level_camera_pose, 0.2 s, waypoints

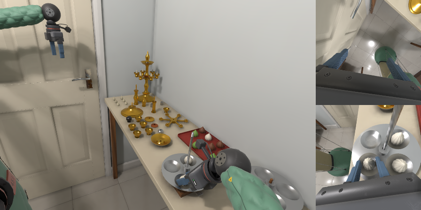R 126 472 443, -43 76 48, 74 0 67, 40. L -557 163 998, 0 100 0, 73 0 -68, 110. Base. Camera 521, 3 40 91, 100 -6 0
R531618361457576548574500567040 L361541499500600500573500432110 B500500500

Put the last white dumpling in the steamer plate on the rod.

R532617360
